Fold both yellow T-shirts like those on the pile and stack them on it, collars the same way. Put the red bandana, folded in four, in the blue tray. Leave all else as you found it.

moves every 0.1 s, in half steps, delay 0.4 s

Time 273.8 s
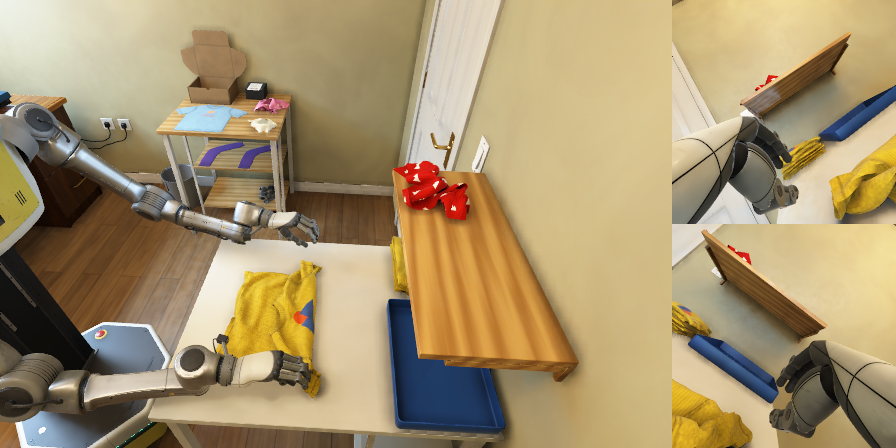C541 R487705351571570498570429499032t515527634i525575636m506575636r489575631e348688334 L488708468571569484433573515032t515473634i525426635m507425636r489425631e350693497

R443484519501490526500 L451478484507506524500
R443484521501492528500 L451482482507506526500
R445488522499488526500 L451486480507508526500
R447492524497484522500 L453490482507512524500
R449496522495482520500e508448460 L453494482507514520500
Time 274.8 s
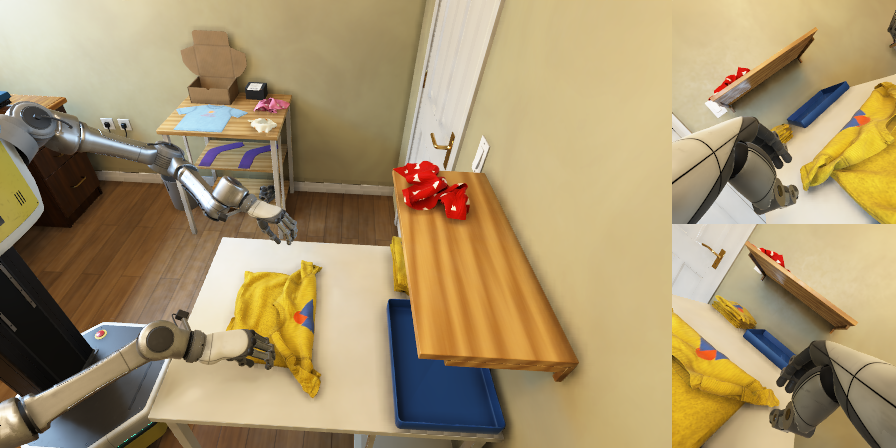C541 R462700360540592505590460515032t515527634i525575636m506575636r489575631e348665300 L466701462539591487414541531032t515473634i525426635m507425636r489425631e356668533

R455510526495482516500 L459512478507514514500
R455514526495482516500 L461512480507514514500
R459514526495482514500 L463514478507516514500
R461516522495482514500 L465516478507514512500
R463518522495484512500 L467516480505512512500
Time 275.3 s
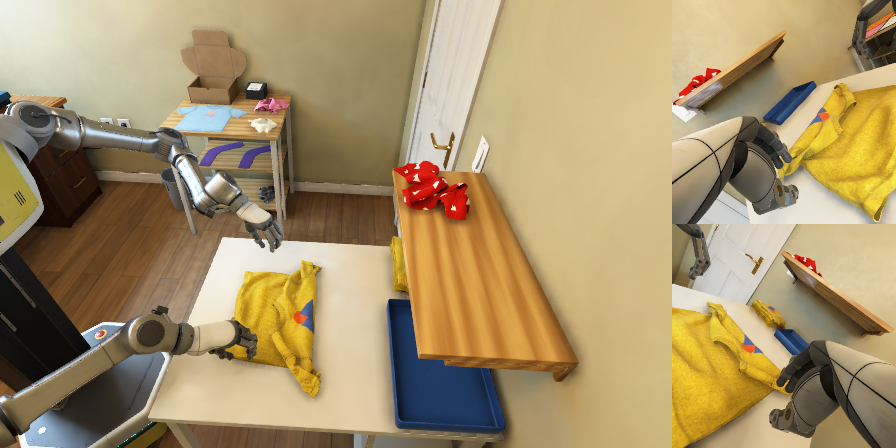C541 R449702366525597506591474534032t515527634i525575636m506575636r489575631e348655294 L454703457524596489415526546032t515473634i525426635m507425636r489425631e359658538

R467518521495486512500 L469518481505512512500
R469518521496488510500 L473518483506510510500
R473516519498488510500 L477516483504510508500
R477514515498490508500 L479514487504508508500
R481512513498492506500 L482512489504506506500
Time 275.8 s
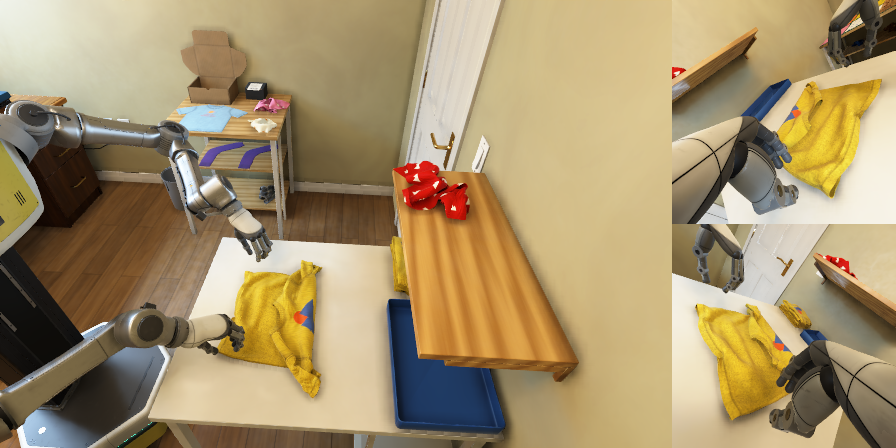C541 R439707372513599505587486548032t515527634i525575636m506575636r489575631e350649292 L445707452513599494419514557032t515473634i525426635m507425636r489425631e362653538

R486508509 L486508491502504504500
R492502506500498502500
hold
R498498500
hold
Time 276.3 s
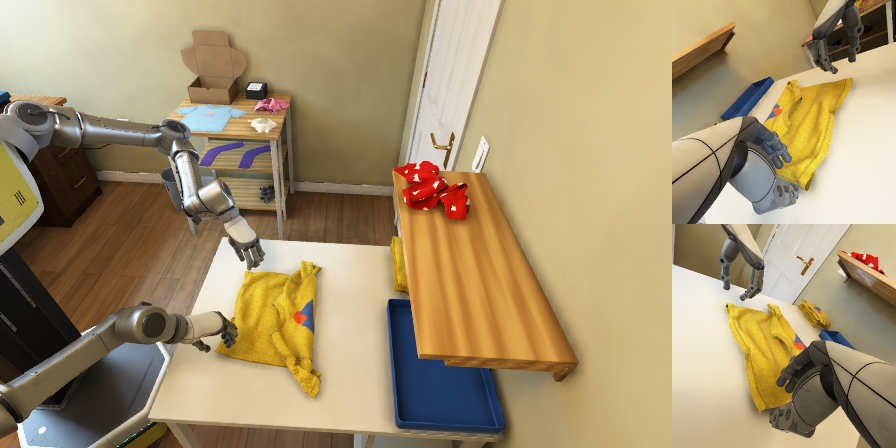C541 R431712377504600502582495557032t515527634i525575636m506575636r489575631e353648294 L438712448504600497424504564032t515473634i525426635m507425636r489425631e365652536

hold
hold
R500500500
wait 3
R500500500500496500500 L500502498500504500500
R504502502498490502500 L504504498502510500500
